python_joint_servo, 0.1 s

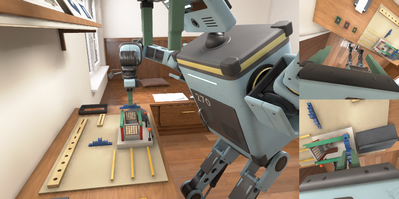R joints 146 65 -111 135 -79 85 82, 365 -272 155, 0 0 -100, -26 -97 0, 13. L joints 166 38 -96 86 -53 115 -126, 438 229 460, 0 0 -100, 0 -100 0, 110. Torso joints 387. Base. Camera 592 573 478, -34 -88 -34, -93 37 -2
right.servo_j([2.546, 1.137, -1.941, 2.358, -1.387, 1.484, 1.434])
right.gripper.move(0.013)
left.servo_j([2.897, 0.668, -1.684, 1.500, -0.919, 2.000, -2.200])
left.gripper.move(0.110)
torso.move(0.387)
base.move(0.000, 0.000, 0.000)

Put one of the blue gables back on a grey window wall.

right.servo_j([2.533, 1.135, -1.945, 2.364, -1.403, 1.474, 1.442])
right.gripper.move(0.000)
